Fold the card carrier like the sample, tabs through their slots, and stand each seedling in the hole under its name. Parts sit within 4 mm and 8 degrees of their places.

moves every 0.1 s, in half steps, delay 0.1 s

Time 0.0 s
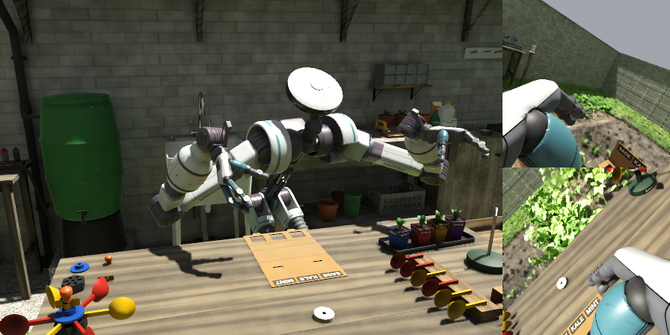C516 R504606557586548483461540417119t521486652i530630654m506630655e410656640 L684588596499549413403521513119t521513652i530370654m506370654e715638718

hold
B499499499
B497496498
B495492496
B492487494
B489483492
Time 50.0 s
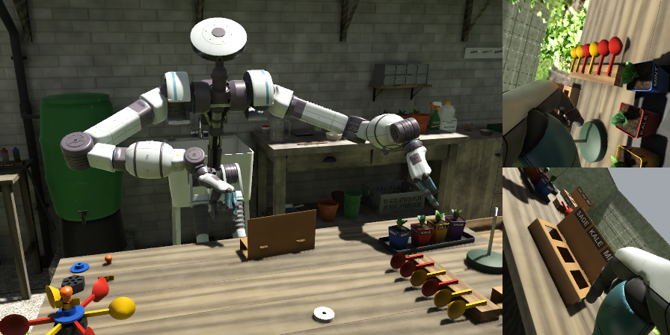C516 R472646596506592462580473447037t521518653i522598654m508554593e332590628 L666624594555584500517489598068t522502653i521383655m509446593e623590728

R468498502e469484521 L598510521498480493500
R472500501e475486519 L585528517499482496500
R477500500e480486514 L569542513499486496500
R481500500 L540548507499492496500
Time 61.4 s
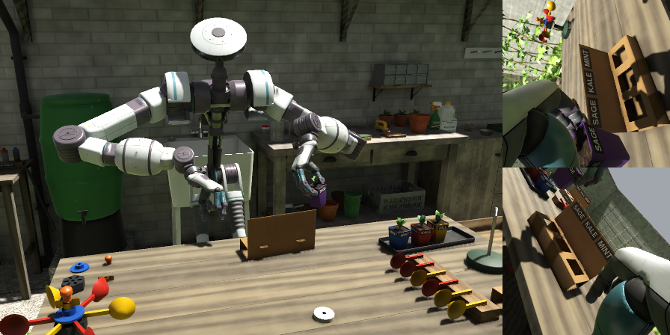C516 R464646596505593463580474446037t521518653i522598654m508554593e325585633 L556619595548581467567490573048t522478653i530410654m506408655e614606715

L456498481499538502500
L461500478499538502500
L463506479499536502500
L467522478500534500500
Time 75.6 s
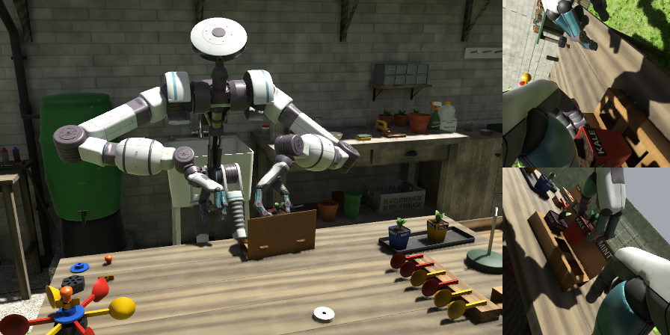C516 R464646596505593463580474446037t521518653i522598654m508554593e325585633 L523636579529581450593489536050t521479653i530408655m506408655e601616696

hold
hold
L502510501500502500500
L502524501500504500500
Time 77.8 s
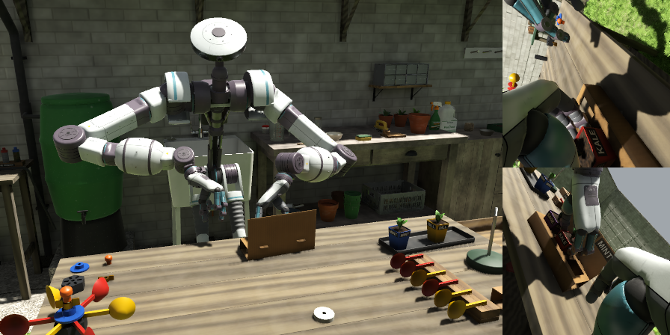C516 R464646596505593463580474446037t521518653i522598654m508554593e325585633 L523651579528581449593489535054t521481654i530406655m506406655e599620701

hold
hold
hold
L497496503t500502500
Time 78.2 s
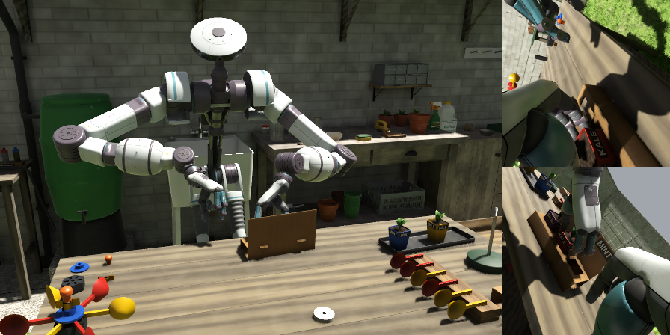C516 R464646596505593463580474446037t521518653i522598654m508554593e325585633 L523651579528581449593489535061t521484654i530403655m505402655e599620700

L496490505
L495480509
L493470514t500498500i500499500m500499500
L490458522
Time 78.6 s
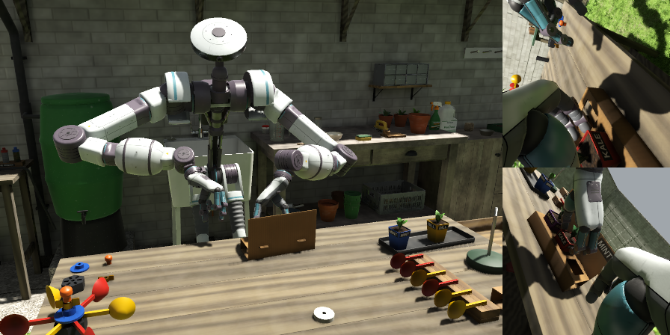C516 R464646596505593463580474446037t521518653i522598654m508554593e325585633 L522647581528581449593489535062t521485654i530403655m505402655e600619700

L492448525
L492432523t500498500
L497422520500498500500
L523430512500486500500
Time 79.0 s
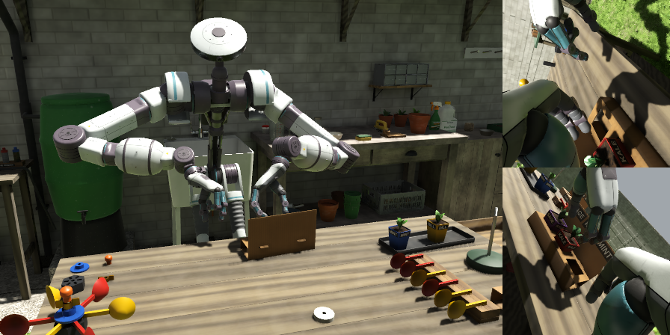C516 R464646596505593463580474446037t521518653i522598654m508554593e325585633 L520632586529581449593489535061t521483654i530402655m505401655e602615699

L552448503502474501500
L573466496502468501500
L581480492500464500500
L582486490500464500500
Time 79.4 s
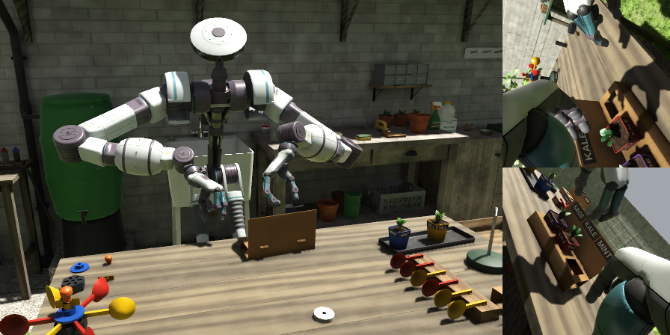C516 R464646596505593463580474447037t521518653i522598654m508554593e325585633 L535624586539581457583490555060t521483654i530402655m505401655e606611701

L582486490500464500500
L584486489501462498500
L582490490501462498500
L580488489498464499500
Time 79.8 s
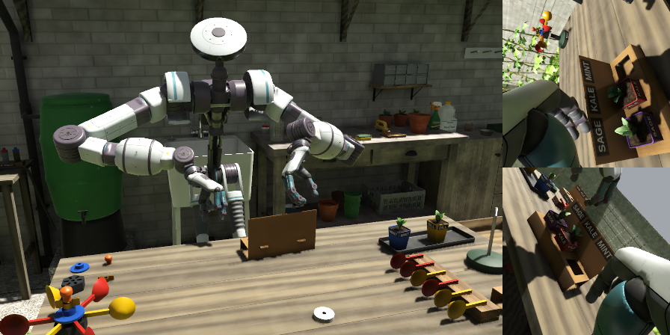C516 R464646596505593463580474446037t521518653i522598654m508554593e325585633 L553621585549581470564489576060t521483654i530402655m505401655e608609704

L582490490498464499500
L584494489501464498500
L582498488501464498500
L582502488500464500500
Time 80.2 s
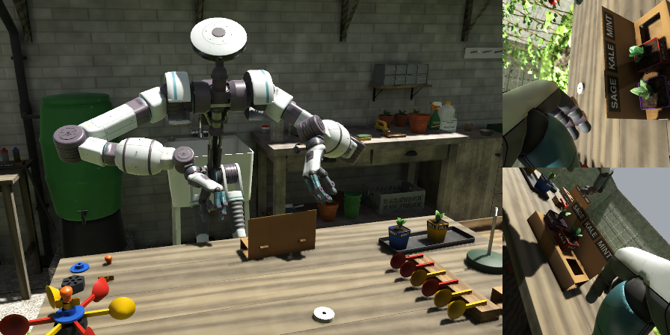C516 R464646596505593463580474446037t521518653i522598654m508554593e325585633 L572620583556581484542490590060t521483654i530402655m505401655e609608704

L584504489500464500500e503492497
L584508489501462498500e502492494
L582512488499462497500
L582516488498464499500
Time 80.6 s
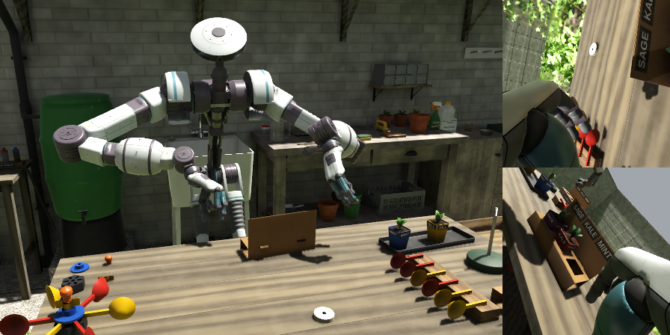C516 R464645596505593462580474446037t521518653i522598654m508554593e325585633 L590621581558582500514490598060t521483654i530402655m505401655e610606703

L584518489500464500500
L584518489501464498500
L584518489501464498500
L584518489501464498500
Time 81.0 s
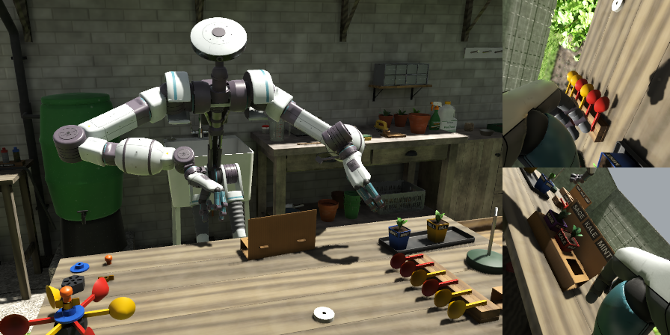C516 R464646596505593463580474446037t521518653i522598654m508554593e325585633 L609625580555582516487489599060t521483654i530402655m505401655e608607700

L584518489501466498500
L580524489501468498500
L571532491498470499500e492498480
L548536491498480499500
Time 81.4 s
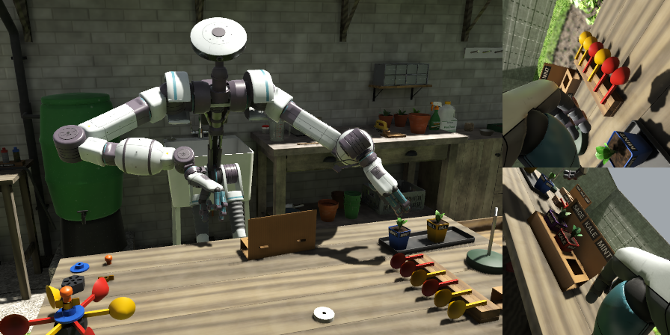C516 R464646596505593463580474446037t521518653i522598654m508554593e325585633 L626630578549582530462489592060t521483654i530402655m505401655e606607696

L525532496501490498500
L507522498
hold
hold
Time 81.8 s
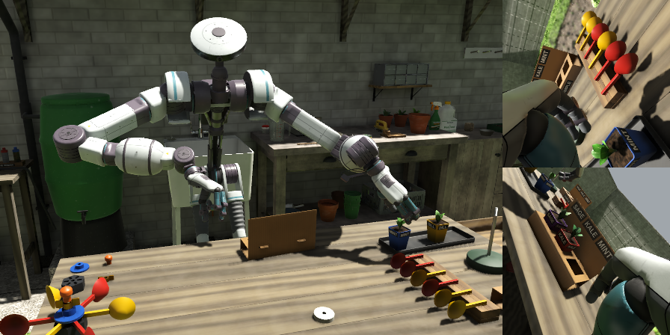C516 R464646596505593463580474446037t521518653i522598654m508554593e325585633 L629634578548581532458489590060t521483654i530402655m505401655e605608695

hold
L501526503498498499500t500501500i499498500m500498500
L502548505t500505500i499494500m500495500
L500558506t500508500i500491500m500492500
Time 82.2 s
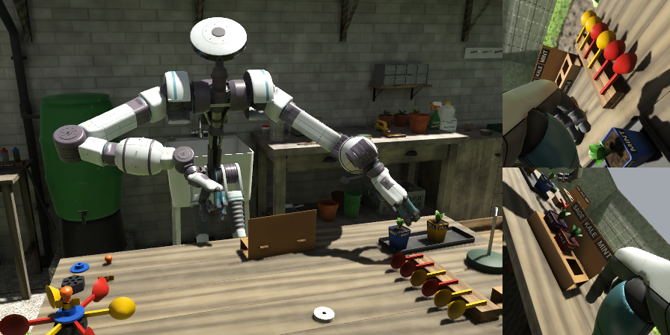C516 R464646596505593463580474446037t521518653i522598654m508554593e325585633 L630639579548581532457490590064t521484654i530400655m505399655e604610696

L499552502500500500500t500508500i500492500m500492500
L500548500
L500540500
L500522500
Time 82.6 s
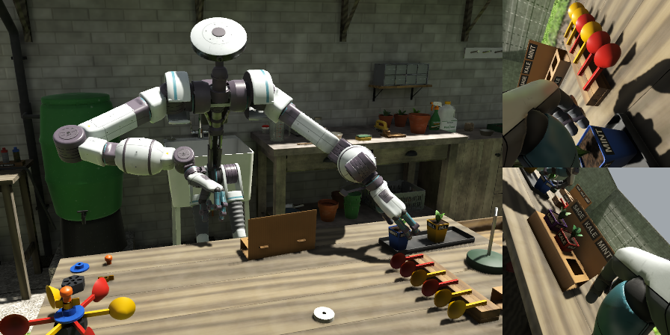C516 R464646596505593463580474446037t521518653i522598654m508554593e325585633 L630650579548581532457490590079t521491654i530392655m505392655e603613697

hold
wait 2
Lt500499500i500501500m500502500
Lt500496500i500505500m500505500
Lt500492500i500508500m500509500
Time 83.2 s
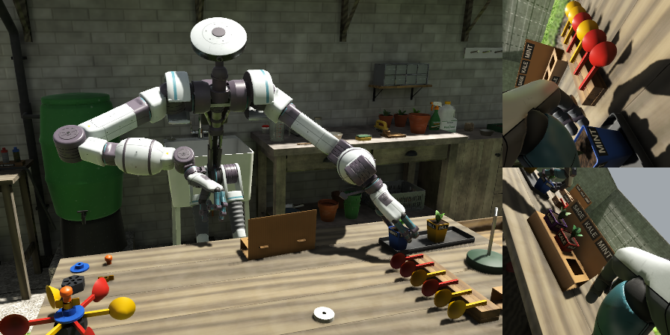C516 R464646596505593463580474446037t521518653i522598654m508554593e325585633 L630650579548581532457490590076t521490654i530393655m505394655e603614698

Lt500490500i500510500m500510500
Lt500490500i500511500m500511500
Lt500491500i500511500m500511500
Lt500491500i500506500m500506500
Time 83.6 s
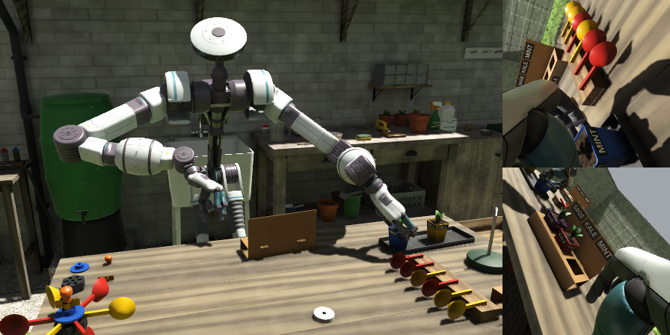C516 R464646596505593463580474446037t521518653i522598654m508554593e325585633 L630650579548581532457490590052t521479654i530407655m505407655e603614698

Lt500502500i500501500m500501500
Lt500498499i500502499m500501499
Lt500494499i500504499m500503499
Lt501490498i500505499
hold
Lt500490499i500507499m501505499
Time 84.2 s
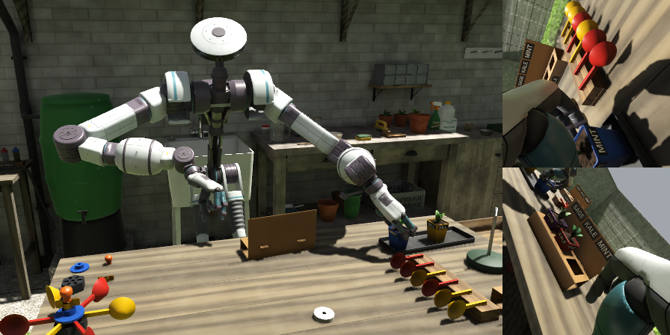C516 R464646596505593463580474446037t521518653i522598654m508554593e325585633 L630650579548581532457490590050t522479653i530408654m505408655e603614698

hold
hold
L500482500
L500462500
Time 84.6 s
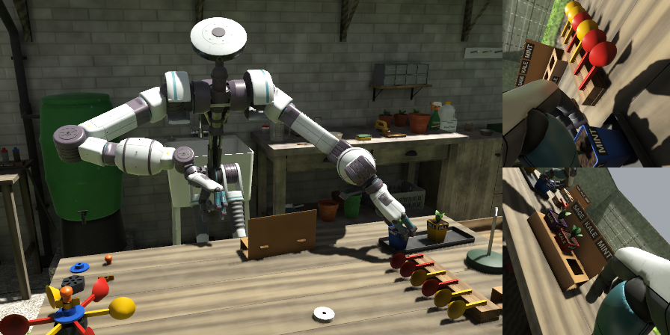C516 R464646596505593463580474446037t521518653i522598654m508554593e325585633 L630650579548581532457490590050t522479653i530409654m506408655e603613698

L500444500500502500500e514476496
L497436501500506500500
L497430503500518500500
L498432506500530500500
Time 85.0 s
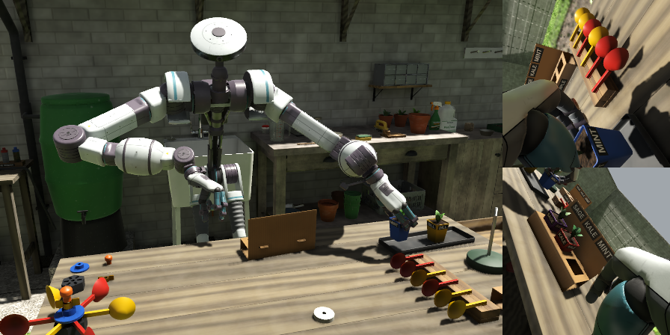C516 R464646596505593463580474446037t521518653i522598654m508554593e325585633 L629638579550581530461490591050t522479653i530409654m506408655e606608698

L500432506500534500500
L497434508500536500500
L483440511500536500500
L463450515500534500500
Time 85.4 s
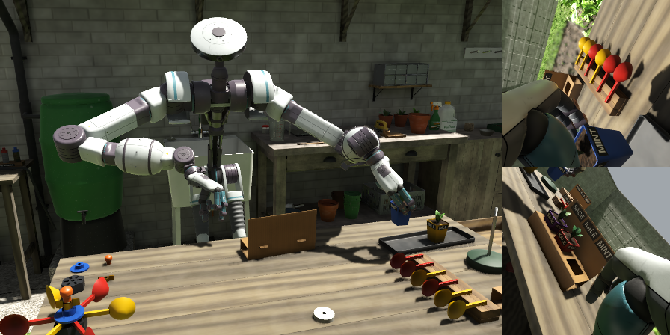C516 R464646596505593463580474447037t521518653i522598654m508554593e325585633 L629624580556581516486490599050t522479653i530409654m506408655e613602706

L436468520499528502500
L411488524499522502500e509498524
L400500527502518501500
L399502529502518501500
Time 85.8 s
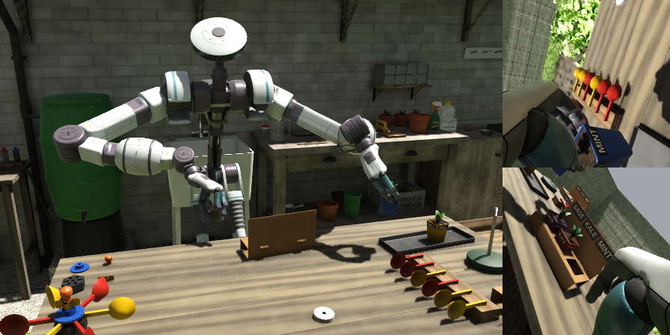C516 R464646596505593463580474446037t521518653i522598654m508554593e325585633 L613618584559581504506491599050t522479653i530409654m506408655e615601711

L398500526501518503500
L400502527501516503500
L399502529500516500500
L397502528500516500500
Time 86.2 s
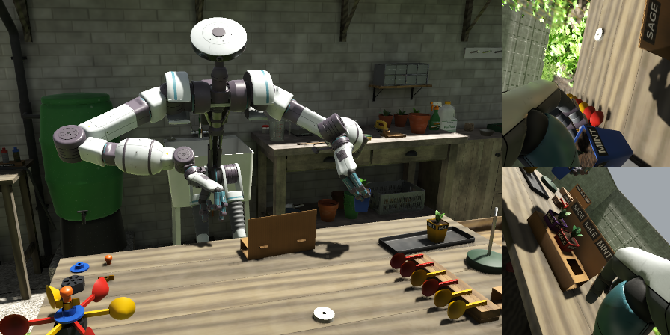C516 R464646596505593463580474446037t521518653i522598654m508554593e325585633 L591618589558581497519490598050t522479653i530409654m506408655e614604712

L398502526502516501500
L399502524502518501500
L397502517501522503500e487514476
L396502507501524503500e483514469
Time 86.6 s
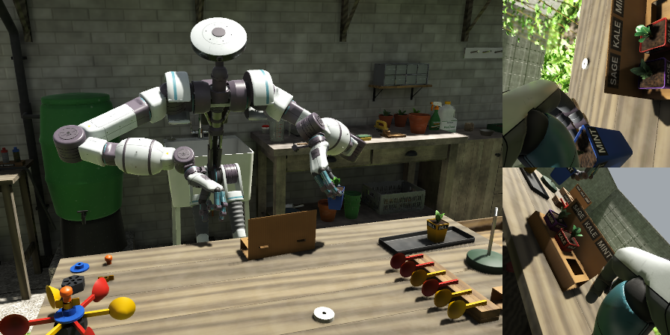C516 R464646596505593463580474446037t521518653i522598654m508554593e325585633 L569619595558581489533490594050t522479653i530409654m506408655e611608709

L401500491500528500500
L406498478500534500500
L409502471502536501500
L414498466501536503500
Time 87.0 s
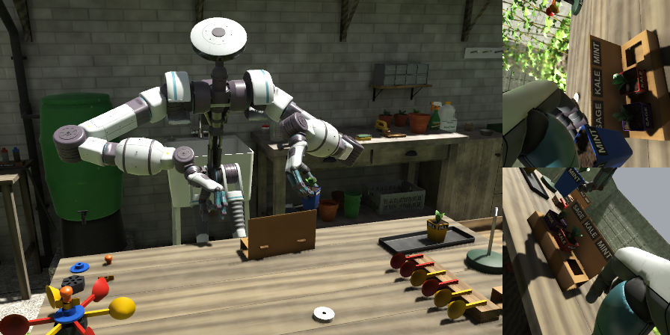C516 R464646596505593463580474446037t521518653i522598654m508554593e325585633 L548619592554581476553490584050t522479653i530409654m506408655e605611699

L417498465499536502500
L419500464499536502500
L417500465500538500500
L418500463500538500500
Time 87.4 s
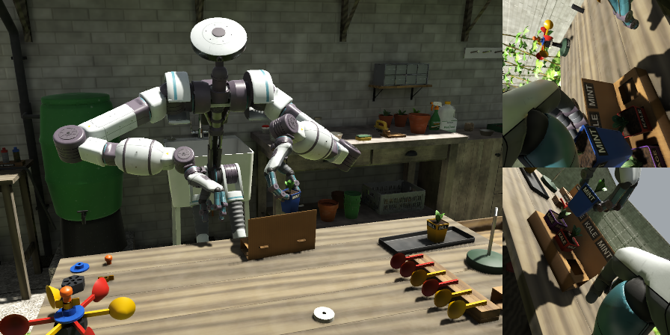C516 R464646596505593462580474446037t521518653i522598654m508554593e325585633 L529619583545581463574489566050t522479653i530409654m506408655e599613689

L418498463499536502500
L421502464499534502500
L431520468500532500500
L443542474500526500500t501490499m499504499
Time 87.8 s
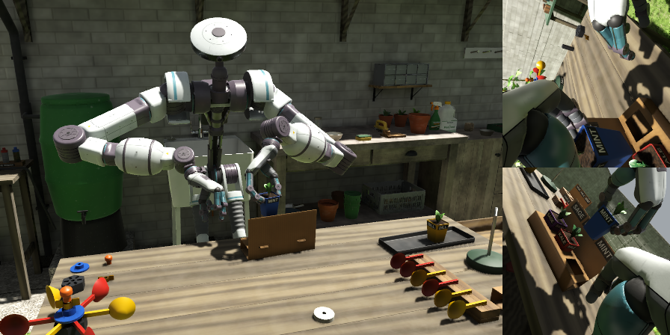C516 R464646596505593463580474446037t521518653i522598654m508554593e325585633 L511620575534581452589489544050t522479653i530409654m506408655e592613679

L468560483499514502500
L493568491499506502500
L503560497
L503542499
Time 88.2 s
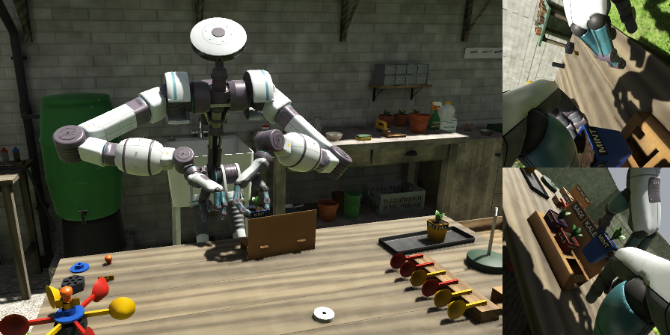C516 R464646596505593463580474446037t521518653i522598654m508554593e325585633 L505633571529581450593489535050t522479653i530409654m505408655e589618681

L500522500
hold
hold
L502500501
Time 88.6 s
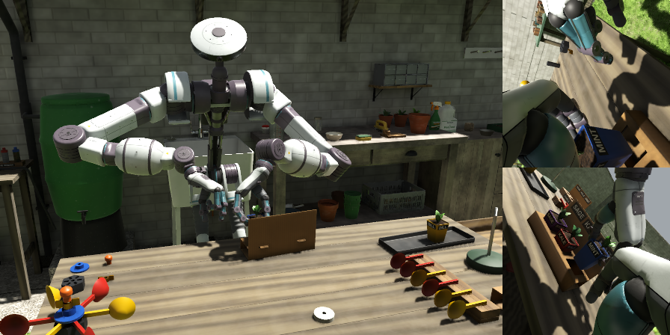C516 R464646596505593463580474446037t521518653i522598654m508554593e325585633 L505637571528581449593490535050t522479653i530409654m505408655e589620682

hold
hold
L501510503
L501522504500502500500
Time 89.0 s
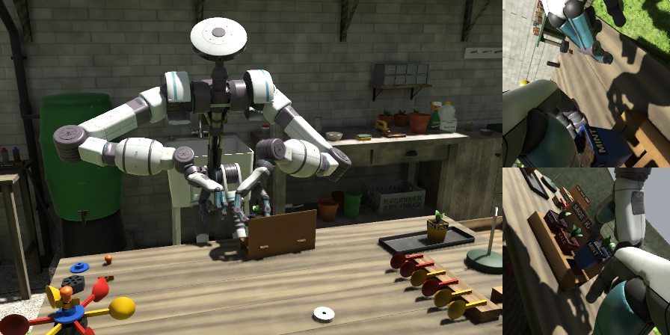C516 R464646596505593463580474446037t521518653i522598654m508554593e325585633 L505637571528581449593490535050t522479653i530409654m505408655e589620682

L501534504
L502538501
L500542500
L497540501
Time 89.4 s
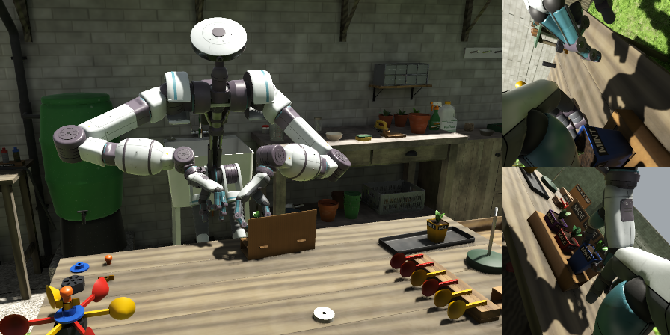C516 R464646596505593463580474446037t521518653i522598654m508554593e325585633 L505645572528581449593490535050t522479653i530409654m505408655e588623686

L497532501
L500522500
L500512500
hold
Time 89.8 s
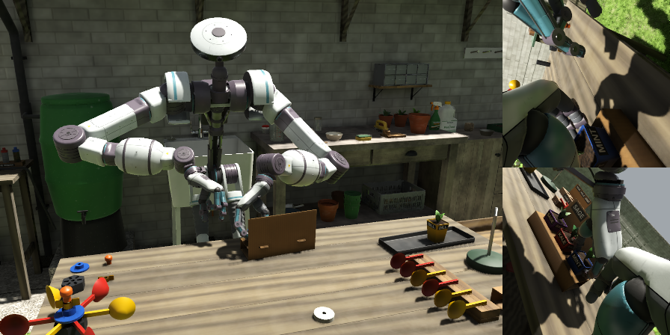C516 R464646596505593463580474446037t521518653i522598654m508554593e325585633 L505651572528581449593490535050t522479653i530409654m505408655e588625687

hold
Lt500492499i500504500
Lt500497500i500501500m500501500
Lt500501500i500500499m500499500
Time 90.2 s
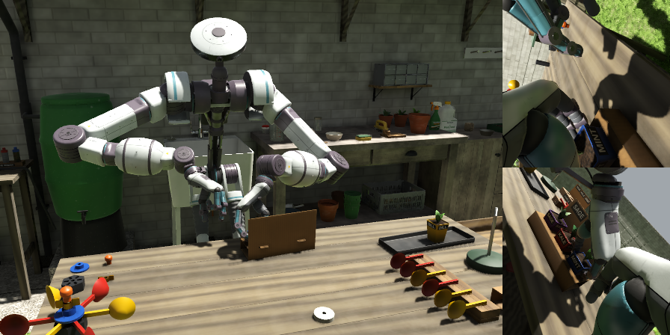C516 R464646596505593463580474446037t521518653i522598654m508554593e325585633 L505651572528581449593490534051t522479653i530408655m505408655e588625687

Li500499500
Lt500501500m500499500
Lt500501500i500499500m500499500
Lt500503500i500497500m500497500
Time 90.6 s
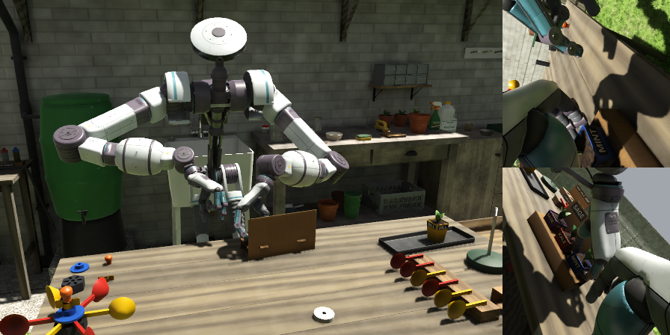C516 R464646596505593463580474446037t521518653i522598654m508554593e325585633 L505651572528581449593490534054t522481653i530407655m505407655e588625687

Lt500505500i500496500m500496500
Lt500505500
hold
Lt500504500
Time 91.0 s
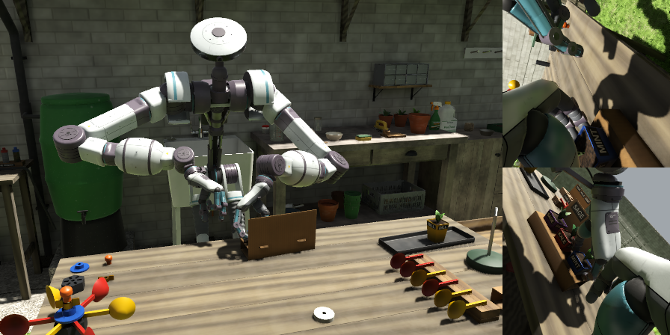C516 R464646596505593463580474446037t521518653i522598654m508554593e325585633 L505651572528581449593490534061t522484653i530403655m505403655e588625687

L499496502
L498490506
L494480511
L493472514
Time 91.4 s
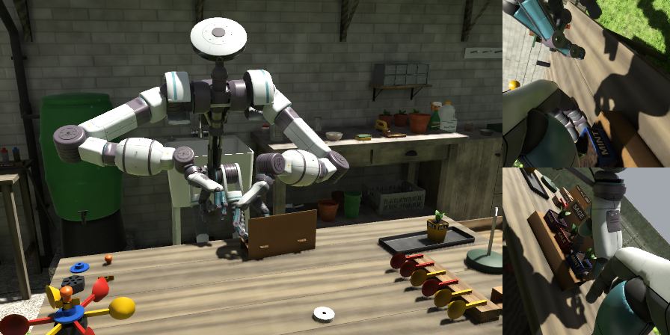C516 R464646596505593463580474446037t521518653i522598654m508554593e325585633 L504649573528581449593490534063t522487653i530403655m505403655e588624687

L493462521t501499500
L492454525t500497500i500499500m500498500
L493446527t500496500
L496440530i500499500m501499500
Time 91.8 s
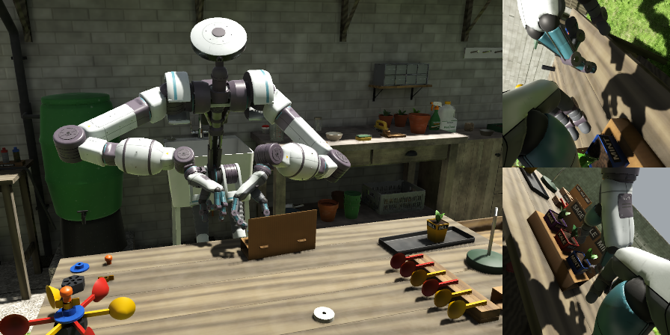C516 R464646596505593463580474446037t521518653i522598654m508554593e325585633 L503639578528581449593490534062t522485653i530403655m505401655e590622686

L503432535
L508428537
L510430533
L509436530
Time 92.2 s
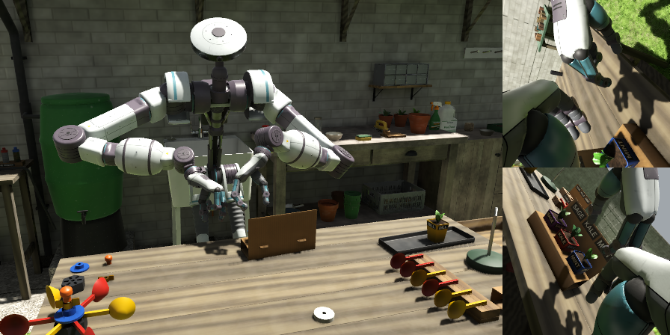C516 R464646596505593463580474447037t521518653i522598654m508554593e325585633 L504624586528581449593490534061t522483653i530402655m506401655e594616685

L507450523
L505464516
L504482508
hold
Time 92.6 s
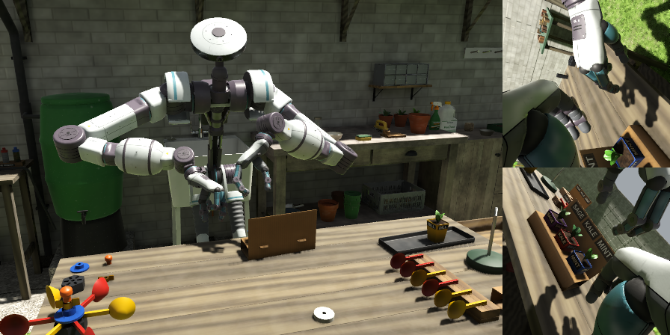C516 R464646596505593463580474446037t521518653i522598654m508554593e325585633 L505616590528581449593490534061t522483653i530402655m506401655e596613684

L500500500
hold
hold
hold
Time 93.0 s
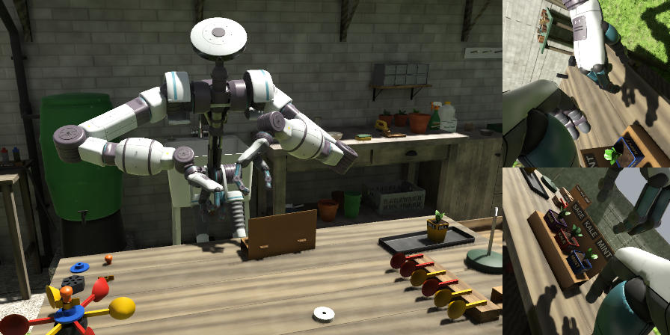C516 R464646596505593463580474446037t521518653i522598654m508554593e325585633 L505616590528581449593490535061t522483653i530402655m506401655e596613684

hold
hold
hold
hold
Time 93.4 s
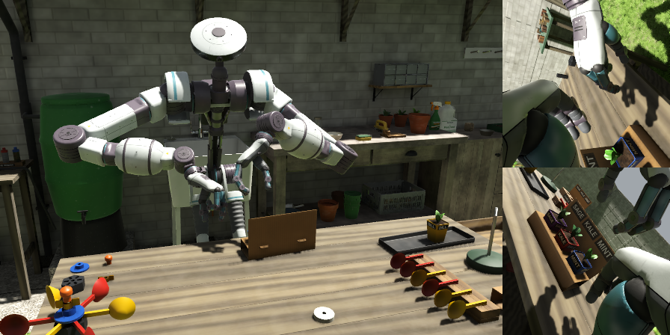C516 R464646596505593463580474446037t521518653i522598654m508554593e325585633 L505616590528581449593490535061t522483653i530402655m506401655e596613684

done
